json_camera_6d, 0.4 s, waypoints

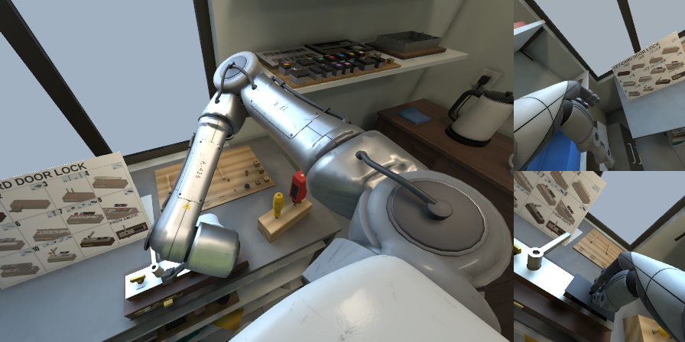R -135 204 553, -2 68 73, -41 -67 62, 0, tips 17 42 134, 25 58 136, 6 58 135, -12 47 60. L -619 230 53, 0 70 72, 63 56 -54, 104, tips 9 10 133, 25 -112 135, 7 -113 135, -11 -113 131. Base. Head -39 46. Camera 666, 0 -70 -72
{"right": {"position": [-0.135, 0.204, 0.553], "rotation": [-0.913, 0.284, -0.291, -0.406, -0.675, 0.616], "gripper": 0.000, "thumb": [0.017, 0.042, 0.134], "index": [0.025, 0.058, 0.136], "middle": [0.006, 0.058, 0.135], "ring": [-0.012, 0.047, 0.060]}, "left": {"position": [-0.619, 0.230, 0.053], "rotation": [0.778, -0.450, 0.438, 0.628, 0.558, -0.542], "gripper": 0.104, "thumb": [0.009, 0.010, 0.133], "index": [0.025, -0.112, 0.135], "middle": [0.007, -0.113, 0.135], "ring": [-0.011, -0.113, 0.131]}, "base": [0.000, 0.000, 0.000], "head": [-0.678, 0.800]}

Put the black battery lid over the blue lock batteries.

{"right": {"position": [-0.134, 0.209, 0.558], "rotation": [-0.913, 0.286, -0.291, -0.407, -0.672, 0.619], "gripper": 0.000, "thumb": [0.018, 0.063, 0.126], "index": [0.023, 0.046, 0.131], "middle": [0.006, 0.049, 0.131], "ring": [-0.012, 0.047, 0.060]}, "left": {"position": [-0.618, 0.229, 0.053], "rotation": [0.779, -0.450, 0.438, 0.628, 0.560, -0.541], "gripper": 0.104, "thumb": [0.009, 0.010, 0.133], "index": [0.025, -0.112, 0.135], "middle": [0.007, -0.113, 0.135], "ring": [-0.011, -0.113, 0.131]}, "base": [0.000, 0.000, 0.000], "head": [-0.678, 0.800]}
